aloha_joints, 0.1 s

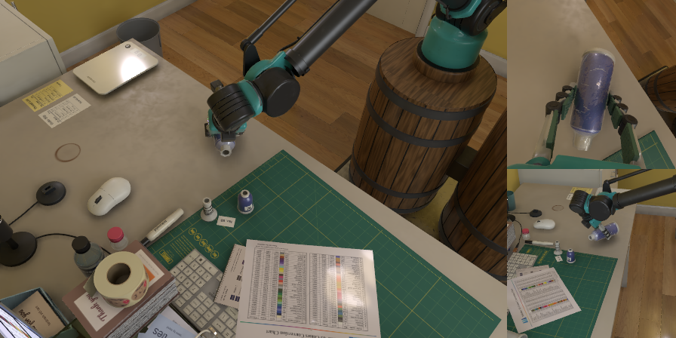R joints -80 56 117 -31 103 -64, 471 695 47, 46 -30 -83, -62 -78 -6, 57. Camera -102 1187 834, 43 -45 -78, -73 -69 0
[-1.397, 0.978, 2.035, -0.546, 1.790, -1.113, 0.49]

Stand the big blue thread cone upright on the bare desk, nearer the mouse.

[-1.373, 0.910, 2.027, -0.449, 1.710, -1.026, 0.46]
